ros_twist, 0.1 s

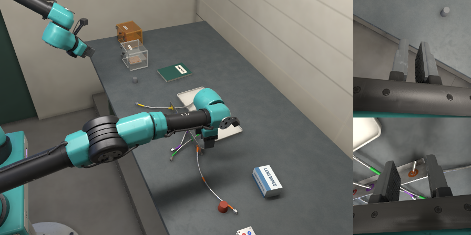R 837 -142 62, 9 -1 -100, -15 -99 0, 40. L 486 374 200, 61 40 -68, 44 -89 -12, 14. Camera 429 -876 953, 26 68 -69, 95 -32 4

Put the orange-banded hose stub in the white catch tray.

right_twist: {linear: {x: 0.000, y: -0.002, z: 0.000}, angular: {x: 0.00, y: 0.00, z: 0.00}}
right_gripper: {position: 0.040}
left_twist: {linear: {x: -0.120, y: 0.202, z: 0.040}, angular: {x: 0.12, y: 0.08, z: -0.19}}
left_gripper: {position: 0.014}
